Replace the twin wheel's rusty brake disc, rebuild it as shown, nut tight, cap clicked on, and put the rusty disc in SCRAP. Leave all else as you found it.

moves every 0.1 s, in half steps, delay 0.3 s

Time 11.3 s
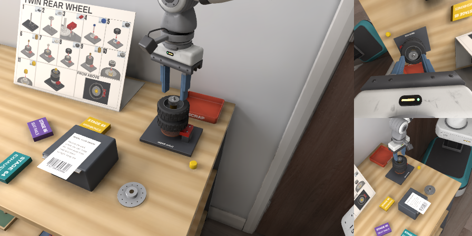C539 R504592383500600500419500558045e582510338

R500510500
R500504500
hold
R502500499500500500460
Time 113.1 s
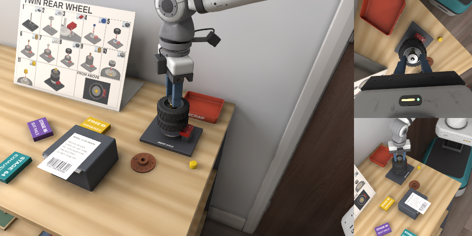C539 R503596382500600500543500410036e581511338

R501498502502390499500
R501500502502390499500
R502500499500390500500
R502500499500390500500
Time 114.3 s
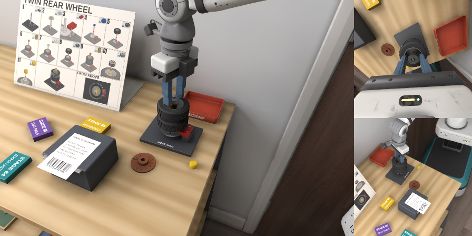C539 R504596383500600500566500575036e581511338

hold
hold
R499500498500546500500
R499500498498594501500
R498500497498610501500
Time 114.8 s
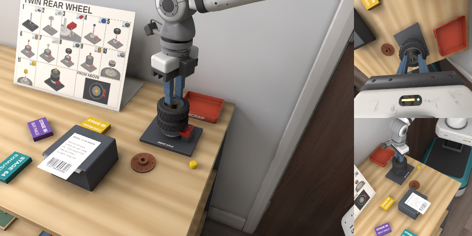C539 R504596383500600500567500575026e581511338

R498500497500610500500
R498500497500610500500
R498500497500612500500
R496500498500612500500
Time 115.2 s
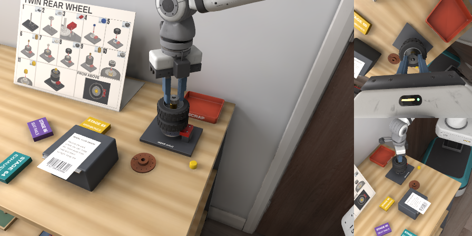C539 R504596383500600500596500529026e581511338

R497500499499612503500
R497500499499610503500
R497500499498610501500
R497500499500612500500
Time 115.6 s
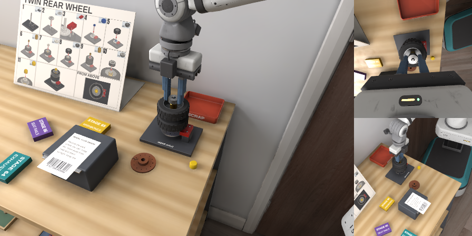C539 R504596383501600500585499448026e581511338

R497500499501612502500
R497500499501610502500
R497498499501610502500
R497498499501610502500
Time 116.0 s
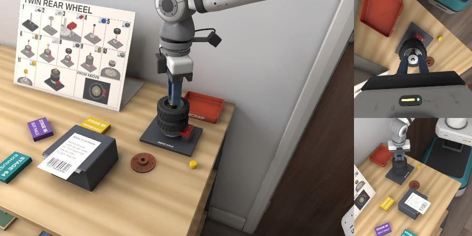C539 R504596383501600500518500402026e581511338

R497498499501610502500
R497498499501612502500
R497498499501612502500
R497498499499610503500
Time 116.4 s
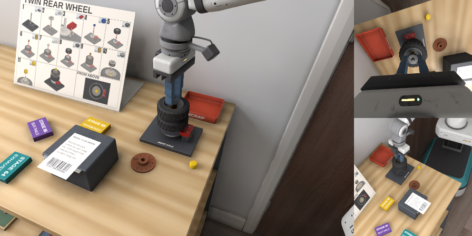C539 R504596383500600500440500420026e581511338

R500498500499610503500
R500498500500612500500
R500498500500612500500
R499498498501610502500
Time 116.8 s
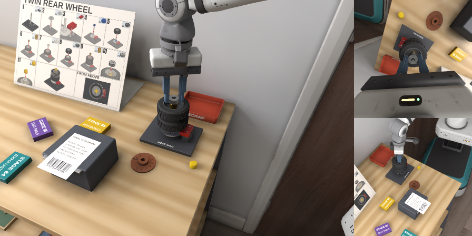C539 R504596383500600500400500492026e581511338

R499498498501610502500
R499498498499610503500
R499498498499610503500
R499498498500610500500
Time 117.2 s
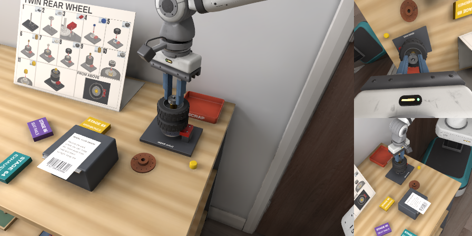C539 R504596383501600500427500569026e581511338

R499498498500604500510
R499498498501564502500
R499500498501514502500
R500502500500458500500
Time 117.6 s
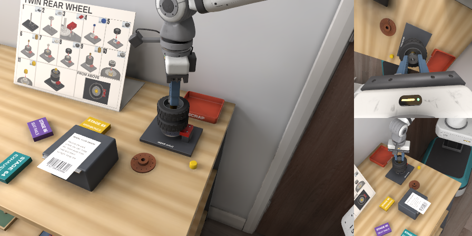C539 R504596383501600500502500600026e581511339

R501502502500412500500
R501500502500392500500
R500498500500390500500
R500500500500390500500
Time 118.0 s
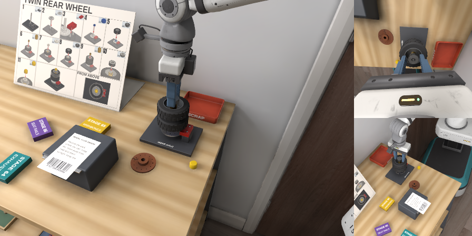C539 R504596383500600500516500599036e581511338

R500500500500390500500
R500500500502390499500
R500500500502390499500
R500500500500388500500
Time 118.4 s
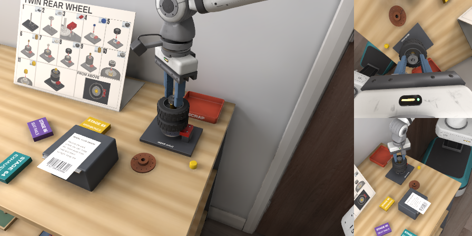C539 R504596383500600500439500579036e581511338

R500498500500388500500
R500498500500390500500
R500500500500390500500
R500500500502390499500
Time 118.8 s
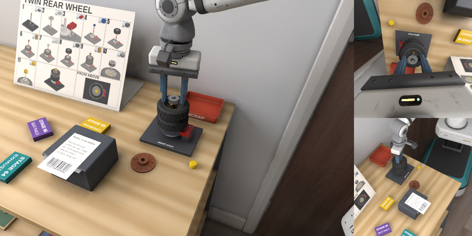C539 R504596383500600500400500507036e581511338

R499500498502390499500
R499500498500390500500
R500500500500390500500
R500498500502390499500
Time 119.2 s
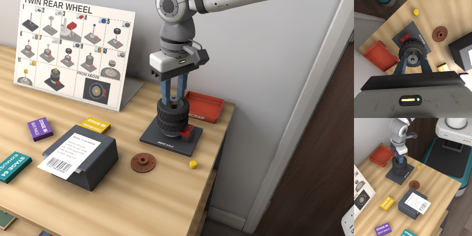C539 R504596383500600500428500431036e581511338

R500498500502390499500
R500500500500388500500
R502500499500388500500
R502500499502390499500
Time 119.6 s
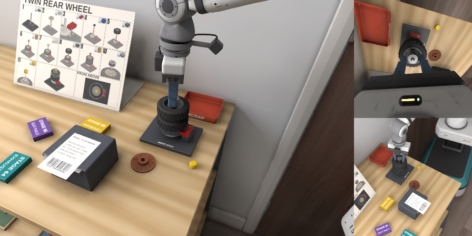C539 R503596383500600500503500400036e581511338

R502500499502390499500
R500500500500390500500
R500498500500390500500
R502498499500390500500
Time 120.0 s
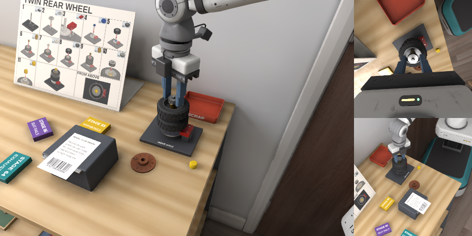C539 R504596383500600500576500436036e581511338

R502500499500390500500
R501500502500390500500
R501500502500396500500
R500500500500436500500
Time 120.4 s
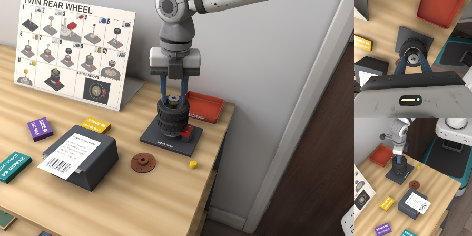C539 R504596382500600500599500513036e581511338

R500500500500478500500
hold
R500498500500500500464
hold
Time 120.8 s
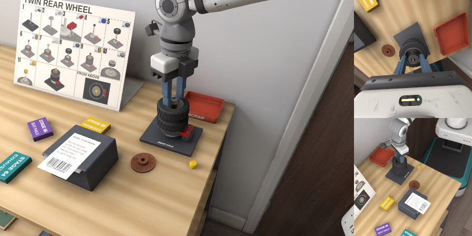C539 R504596383500600500568500574036e581511338

hold
hold
R499500498
hold
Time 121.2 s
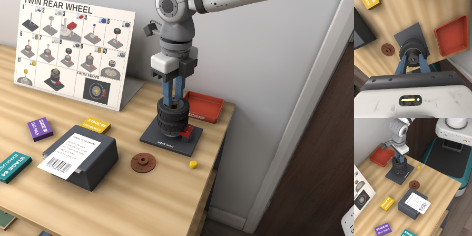C539 R504596383500600500566500575028e581511339

hold
R499500498500548500500
R499500498500594500500
R499500498500610500500
R498500497500610500500
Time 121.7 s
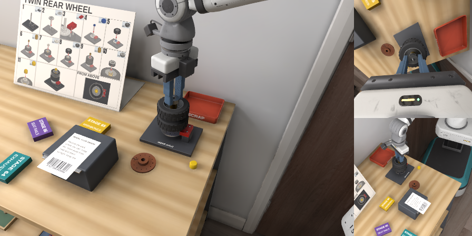C539 R504596383500600500570500572026e581511339

R498500497500612500500
R498500497500612500500
R498500497500612500500
R496500498501612502500
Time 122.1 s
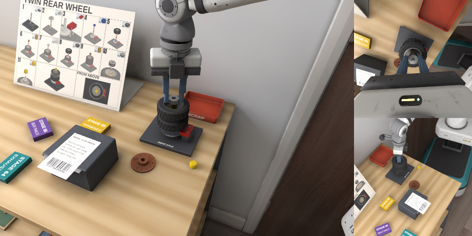C539 R504596383500600500600500498026e581511338

R496500498499612503500
R496500498499612503500
R497500499498612501500
R497500499498612501500
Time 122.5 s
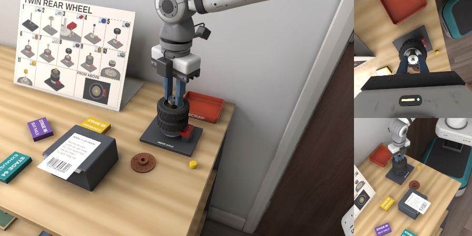C539 R504596383501600500566500424026e581511338

R497498499501612502500
R497498499501612502500
R497498499499612503500
R497498499499612503500
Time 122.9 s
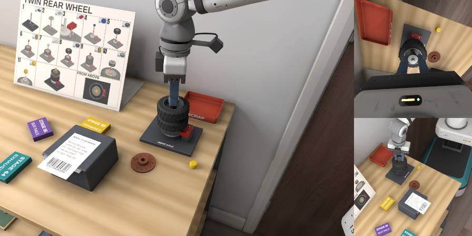C539 R504596383501600500488500401026e581511339

R497498499500612500500
R498498501500612500500
R498498501501612502500
R498498501501612502500
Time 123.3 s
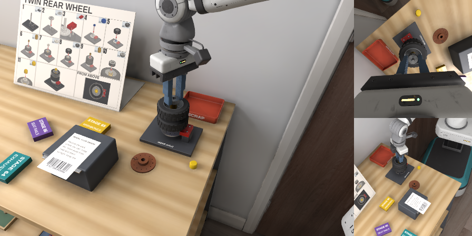C539 R504596383500600500418500443026e581511338

R500498500501612502500
R500498500501610502500
R500498500501610502500
R500498500501612502500
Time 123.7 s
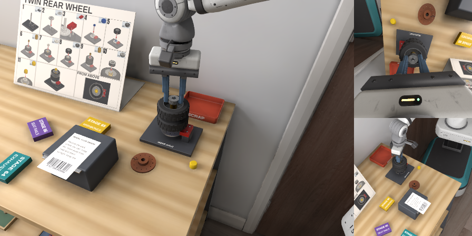C539 R504596383501600500403501523026e581511339

R500498500501612502500
R499498498501610502500
R499498498501610502500
R499498498501602502510
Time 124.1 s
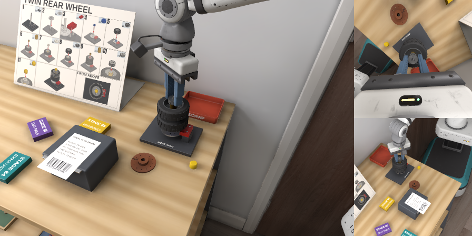C539 R504596383501600500452501588026e581511339

R499498498501564502500
R500500500500516500500
R503502501500458500500
R500502500500412500500
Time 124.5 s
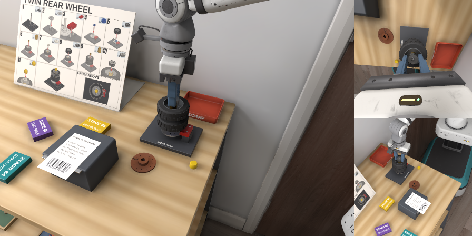C539 R504596383500600500526500596033e581511339

R500500500500392500500
R500500500500388500500
R501500502500390500500
R500498500500390500500
